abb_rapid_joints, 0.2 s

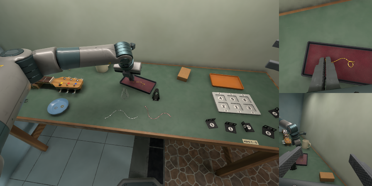R joints -4 54 44 111 123 -69 135, 501 -469 312, 65 75 -7, 76 -65 7, 128. L joints 82 22 -92 98 -121 76 67, 694 25 32, 41 -9 -91, -22 -98 0, 4. Torso joints 635. Camera 132 -4 556, 65 -2 -76, -3 -100 0
T_ROB_R: MoveAbsJ [-4.0,54.0,43.9,110.5,122.5,-69.4,134.9], vmax, fine, tool0;
T_ROB_R: g_MoveTo 128.0;
T_ROB_L: MoveAbsJ [82.2,21.9,-91.5,98.2,-120.8,76.3,67.4], vmax, fine, tool0;
T_ROB_L: g_MoveTo 4.1;
Set_torso [634.6];

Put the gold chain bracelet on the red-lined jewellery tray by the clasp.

T_ROB_L: MoveAbsJ [81.6,22.2,-92.1,97.8,-121.4,75.4,67.1], vmax, fine, tool0;
T_ROB_L: g_MoveTo 5.8;
